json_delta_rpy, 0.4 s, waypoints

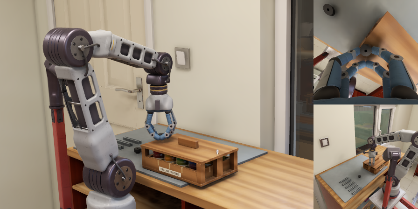R 560 53 110, 0 0 -100, 72 -69 0, 22, tips 18 -18 147, 18 20 146, -18 5 142, -18 -6 142. Base. Camera -418 -1314 601, 56 80 -22, 81 -59 -5

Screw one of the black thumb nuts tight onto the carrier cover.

{"arm": {"position": {"x": -4.3, "y": 15.8, "z": -0.2}, "rotation": {"roll": 0.2, "pitch": -0.1, "yaw": -52.3}, "grip": 0.06, "thumb": {"thumb_x": 0.5, "thumb_y": 16.6, "thumb_z": -6.9}, "index": {"index_x": 0.0, "index_y": -23.1, "index_z": -9.8}, "middle": {"middle_x": 0.0, "middle_y": -9.8, "middle_z": -5.0}, "ring": {"ring_x": 0.0, "ring_y": 9.7, "ring_z": -4.8}}, "base": {"forward": 0.2, "left": -0.1, "turn_left": 0.0}}
